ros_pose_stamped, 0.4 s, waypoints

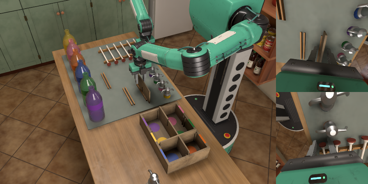R 392 -223 31, 0 0 -100, 100 -3 0, 37. L 539 22 75, 0 0 -100, -100 3 0, 34. Base. Camera 979 984 1055, -28 -64 -71, -91 42 -2
right_pose: {position: {x: 0.3919, y: -0.2231, z: 0.0309}, orientation: {x: 0.716, y: 0.698, z: -0.001, w: 0.002}}
right_gripper: {position: 0.0367}
left_pose: {position: {x: 0.5394, y: 0.0220, z: 0.0750}, orientation: {x: 0.698, y: -0.716, z: -0.001, w: 0.001}}
left_gripper: {position: 0.0341}
base: {forward: 0.0000, left: 0.0000, turn_left: 0.000}

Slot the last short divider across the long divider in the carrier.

right_pose: {position: {x: 0.3919, y: -0.2232, z: 0.0309}, orientation: {x: 0.713, y: 0.701, z: 0.000, w: 0.000}}
right_gripper: {position: 0.0000}
left_pose: {position: {x: 0.5394, y: 0.0219, z: 0.0750}, orientation: {x: 0.699, y: -0.715, z: 0.002, w: -0.003}}
left_gripper: {position: 0.0001}
base: {forward: -0.0002, left: -0.0003, turn_left: 0.000}
